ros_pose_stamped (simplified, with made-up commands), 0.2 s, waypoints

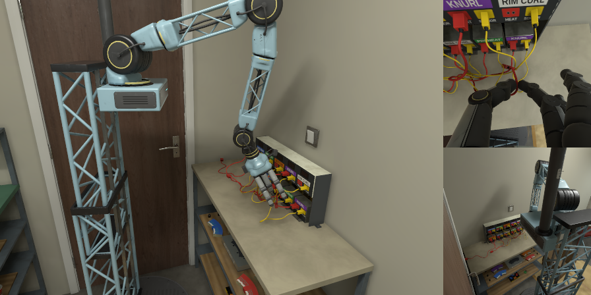R 612 -42 171, 45 4 -89, 9 -100 1, 0, tips 0 -13 177, 30 94 176, 0 11 179, -30 94 176. Base. Camera 285 -1076 737, 11 94 -34, 99 -11 2
pose: {position: {x: 0.6123, y: -0.0425, z: 0.1706}, orientation: {x: -0.971, y: -0.044, z: -0.234, w: 0.008}}
gripper: {position: 0.0002}
thumb: {thumb_x: 0.0000, thumb_y: -0.0129, thumb_z: 0.1771}
index: {index_x: 0.0303, index_y: 0.0945, index_z: 0.1763}
middle: {middle_x: 0.0000, middle_y: 0.0106, middle_z: 0.1791}
ring: {ring_x: -0.0303, ring_y: 0.0944, ring_z: 0.1763}
base: {forward: 0.0000, left: 0.0000, turn_left: 0.000}

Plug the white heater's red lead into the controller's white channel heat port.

pose: {position: {x: 0.6184, y: -0.0469, z: 0.1943}, orientation: {x: -0.971, y: -0.044, z: -0.234, w: 0.008}}
gripper: {position: 0.0000}
thumb: {thumb_x: 0.0000, thumb_y: -0.0002, thumb_z: 0.1715}
index: {index_x: 0.0303, index_y: 0.0945, index_z: 0.1764}
middle: {middle_x: 0.0000, middle_y: -0.0075, middle_z: 0.1715}
ring: {ring_x: -0.0303, ring_y: 0.0945, ring_z: 0.1762}
